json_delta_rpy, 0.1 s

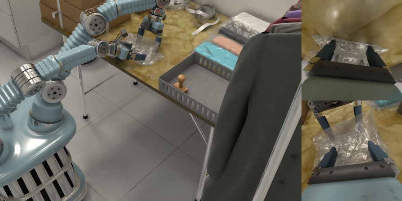R 241 561 761, 13 87 -47, 99 -15 0, 94. L 236 640 758, 0 -36 -93, 100 -1 0, 94. Camera 1187 -434 1738, -47 56 -68, 74 67 3

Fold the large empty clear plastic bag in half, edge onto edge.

{"right": {"position": {"x": 1.1, "y": 0.0, "z": 0.0}, "rotation": {"roll": 0.0, "pitch": 0.0, "yaw": -1.0}}, "left": {"position": {"x": 0.0, "y": 1.1, "z": 2.0}, "rotation": {"roll": 0.6, "pitch": -0.2, "yaw": 0.1}}}
